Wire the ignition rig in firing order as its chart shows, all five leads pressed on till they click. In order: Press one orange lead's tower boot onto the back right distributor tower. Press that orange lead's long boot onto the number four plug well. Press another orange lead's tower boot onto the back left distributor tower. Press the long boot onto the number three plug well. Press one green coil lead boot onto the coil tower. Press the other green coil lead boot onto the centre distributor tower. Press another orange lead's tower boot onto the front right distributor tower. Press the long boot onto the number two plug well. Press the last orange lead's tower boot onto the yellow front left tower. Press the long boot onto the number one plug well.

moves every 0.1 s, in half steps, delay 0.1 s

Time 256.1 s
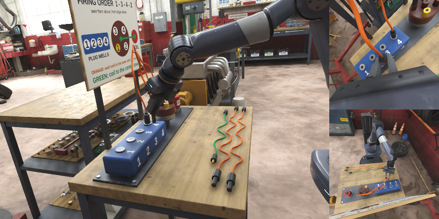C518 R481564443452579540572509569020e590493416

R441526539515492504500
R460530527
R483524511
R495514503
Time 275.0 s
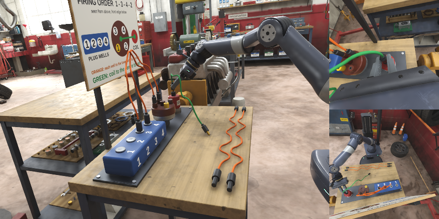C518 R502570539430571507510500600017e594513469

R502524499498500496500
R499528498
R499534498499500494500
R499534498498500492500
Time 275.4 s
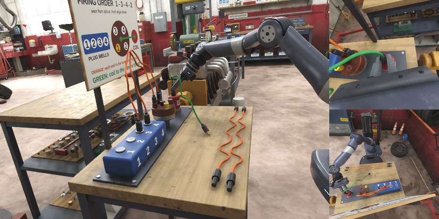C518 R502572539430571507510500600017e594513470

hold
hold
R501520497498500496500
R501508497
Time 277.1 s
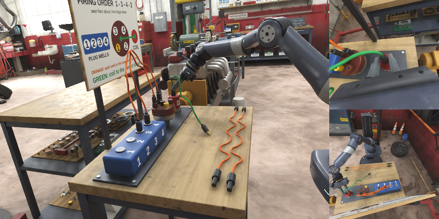C518 R502572539430571507510501599026e594513470

R528470493
R544456485498502496509
R558442473496508491500
R562442453491518482500
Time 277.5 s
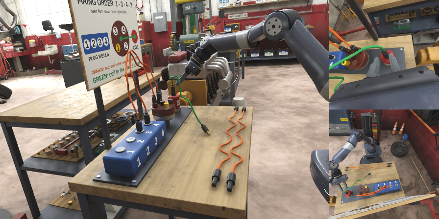C518 R509564537432573507512502599033e598508467

R561452434485528474500
R553470413481534467500
R539492404480536465500
R527510397480536465500
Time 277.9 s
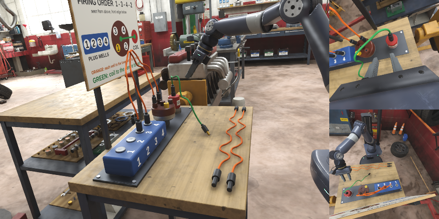C518 R521556521449585511534508594035e605495453

R519522394480536465500
R512530395480534465500
R511538396480536465500
R511546401480536465500
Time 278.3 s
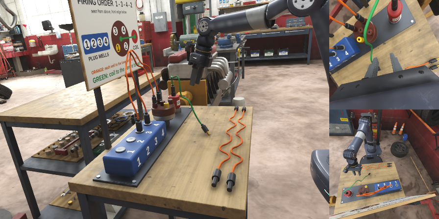C518 R525561499475596508559509580035e605490442

R511550405480534465500
R510554412482530469500
R509556424487524478500
R508548440491516487500
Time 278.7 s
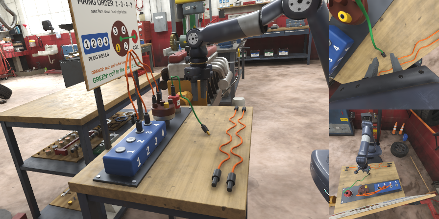C518 R527572479499600498578502562035e598492438

R506530463
R504518480499500498500
R503508492
R501504497
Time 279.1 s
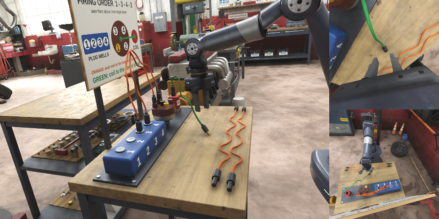C518 R528578472503600496581500559035e596492436

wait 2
R502498499
hold
R502504499
R504512500
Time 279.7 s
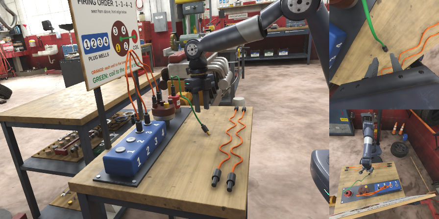C518 R528579472504600496581500559035e596492436

R506528499
R506546499
R506558499500498500500
R506562499
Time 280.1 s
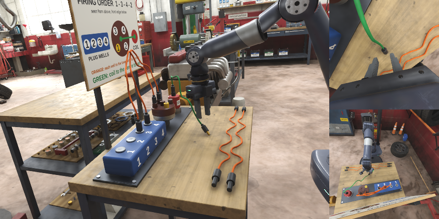C518 R529587472504600496581500559035e595493437

R506556499499498503500
R504540498
R502524499
R500512500
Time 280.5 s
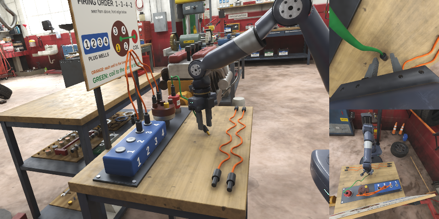C518 R530598471503600495580501560035e592495439

R502506499
R502502499
hold
R500498500500500500465
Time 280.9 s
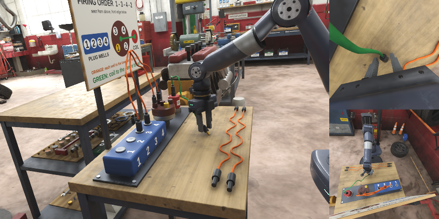C518 R530599471503600495580501560035e591496439

hold
hold
hold
hold
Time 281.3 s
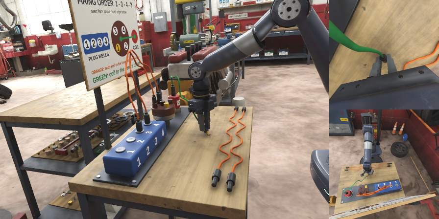C518 R529599471503600495580501560017e591496439

hold
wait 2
R503480501
R501458502503498501500
R498426505509494509500
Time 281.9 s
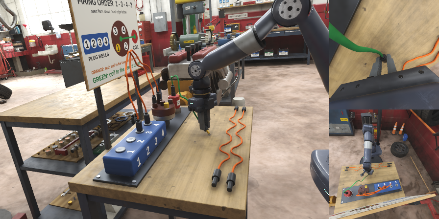C518 R530596472503600496580501560017e592496439

R496402509516488519500
R488390520523480529500
R478390531528476533500
R463408550529476535500
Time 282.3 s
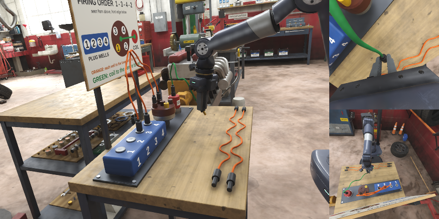C518 R527575475486599509572504569017e603488432

R447422569530476537500
R434444578530476537500
R422462577530476537500
R409478573530476537500
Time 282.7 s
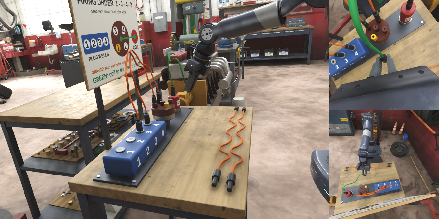C518 R515560489458587524557505582017e609486431

R400490564529476535500
R406510549519484524500
R425528533509494513500
R452534520
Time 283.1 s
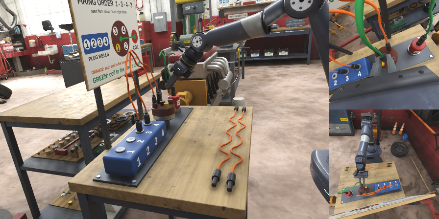C518 R497559501439573530544501590017e600491438

R479528506
R494518501
R499510498
hold
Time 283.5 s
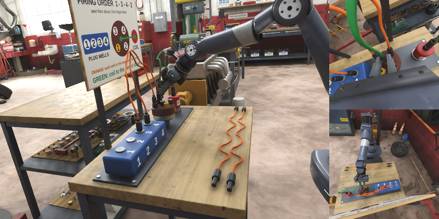C518 R490565504436571531544501590017e594495442

hold
hold
R500504500503500501500
R497510499
R497512499503500501500
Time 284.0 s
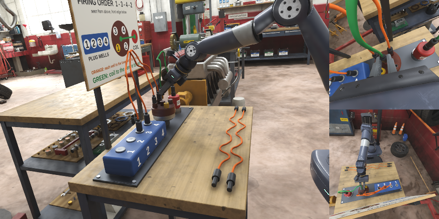C518 R490566504436571531544500590017e594496442

R500512500
R502510499
R502512499
R503512501
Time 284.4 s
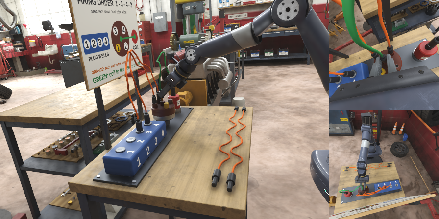C518 R489569504436570532544499590017e593496442

R502518499
R500522500
R500524500
R500526500496498497500
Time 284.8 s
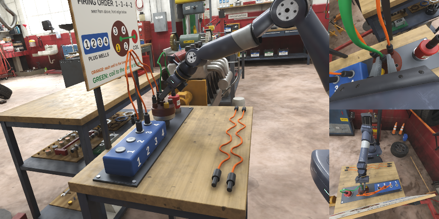C518 R489571504436570532544499590017e592497443

R500532500
R500536500496500493500
R500536500
R500538500
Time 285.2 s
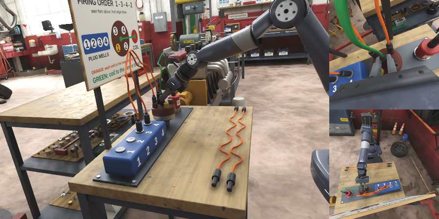C518 R489573504435569532543499590017e592497443

R500536500
R500524500496500493500
R500512500497500495500
R502506499498500496500
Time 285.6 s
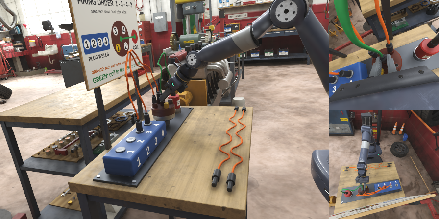C518 R489573504435569532544499590017e592497443

R502502499
R502502499499500498500
hold
hold
R502502499499500498510
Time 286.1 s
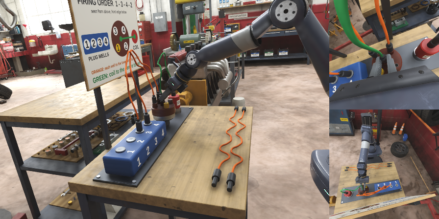C518 R489573504436570532544499590017e592497443

R502502499499500498509
hold
hold
R504494498
R507490496
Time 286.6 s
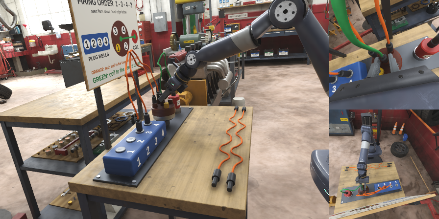C518 R489573504436570532544499590026e592497443

R517482494
R526472489
R542462486501496497509
R562452485505490488500
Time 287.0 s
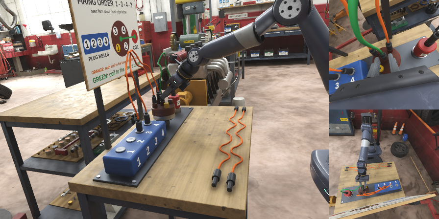C518 R492569503436570532544499590026e595495441

R572452486509482478500
R567464491512476467500
R564476499514472462500
R564486503513470460500
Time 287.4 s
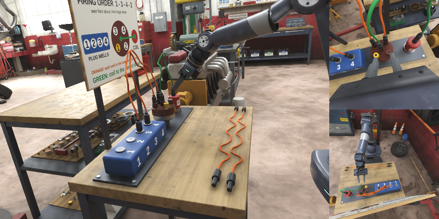C518 R504561500441576529534490594035e605488436

R565492505515470459500
R564500508516470461500
R563506513516470461500
R562510516515470459500
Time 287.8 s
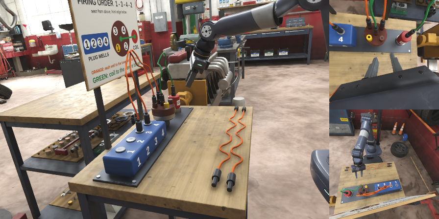C518 R519558501462588528503471596035e608487435

R560514517515470459500
R556518519514472462500
R556522519514472462500
R556524519514470462500
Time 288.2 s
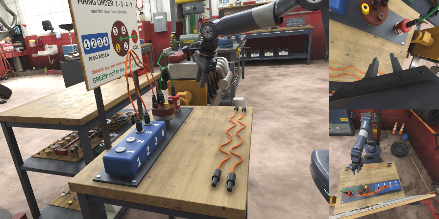C518 R532561504482593531472465589035e608487436

R556524519514470462500
R555524520516472461500
R554526518516472461500
R551528517515470463500
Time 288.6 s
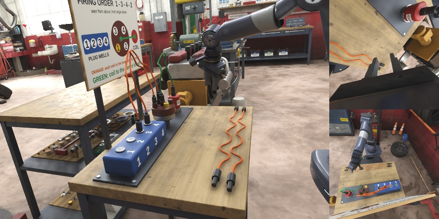C518 R545567509501592540443468576035e608487436

R554530518514470462500
R551530517515472463500
R548532516517472462500
R551534517516470461500
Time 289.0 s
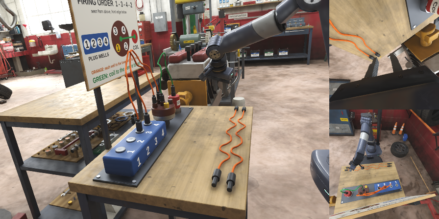C518 R556574513516584552421480557035e607487436

R551540517513474464500
R552544519512480474500
R546540515507486483500
R531528509503494492500
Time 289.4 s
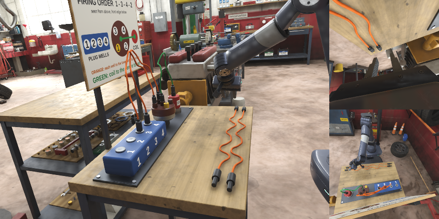C518 R567583517525572564408497539035e606489438

R518518504501498497500
R510510502
hold
R503500501
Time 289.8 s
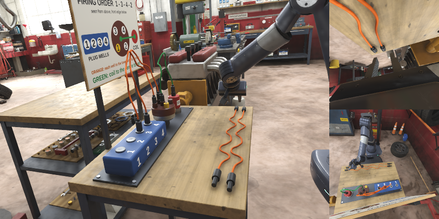C518 R571587518525571566407500536035e605489439

hold
hold
hold
R504504507500500500495
R509510518
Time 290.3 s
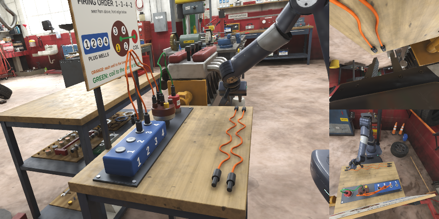C518 R572587518525571566407500536035e605489440

R514520533
R519528542
R519540542
R515548535
